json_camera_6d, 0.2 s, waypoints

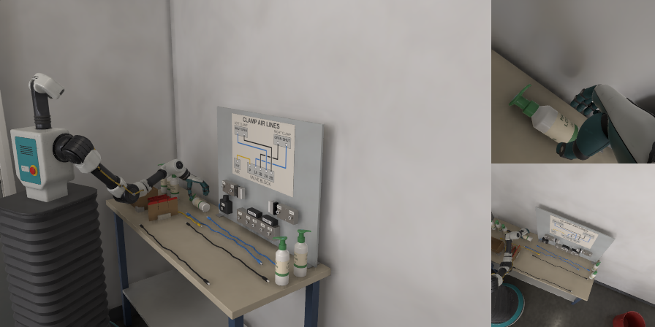R -265 175 2203, 15 96 24, 83 -25 50, 66, tips 15 6 125, 21 88 126, 4 87 126, -13 88 122, -28 90 109. Base. Camera 809, 0 -97 -26
{"arm": {"position": [-0.265, 0.175, 2.203], "rotation": [-0.543, -0.124, 0.831, 0.827, -0.251, 0.503], "gripper": 0.066, "thumb": [0.015, 0.006, 0.125], "index": [0.021, 0.088, 0.126], "middle": [0.004, 0.087, 0.126], "ring": [-0.013, 0.088, 0.122], "little": [-0.028, 0.090, 0.109]}, "base": [0.000, 0.000, 0.000]}

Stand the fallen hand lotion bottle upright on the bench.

{"arm": {"position": [-0.268, 0.192, 2.213], "rotation": [-0.523, -0.021, 0.852, 0.820, -0.287, 0.496], "gripper": 0.067, "thumb": [0.015, 0.006, 0.125], "index": [0.021, 0.088, 0.126], "middle": [0.004, 0.087, 0.126], "ring": [-0.013, 0.088, 0.122], "little": [-0.028, 0.089, 0.109]}, "base": [0.000, 0.000, 0.000]}
